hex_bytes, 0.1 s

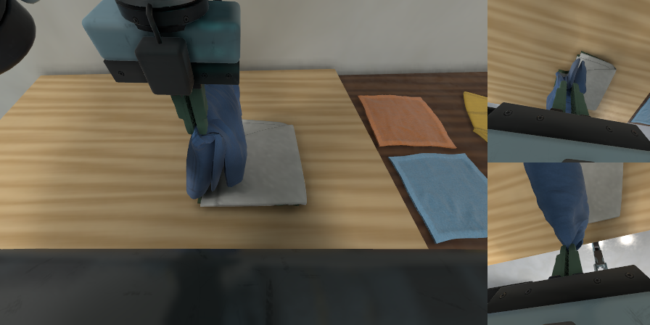R -62 177 172, -3 100 0, 100 3 1, 4. L -61 182 405, -3 100 -1, 100 3 0, 10. Base. Head 0 58. Camera 1250, 0 85 53, 100 0 0

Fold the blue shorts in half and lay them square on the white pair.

80382B83B80F800800FFF80182783C80F7FF801F2D800800800800800
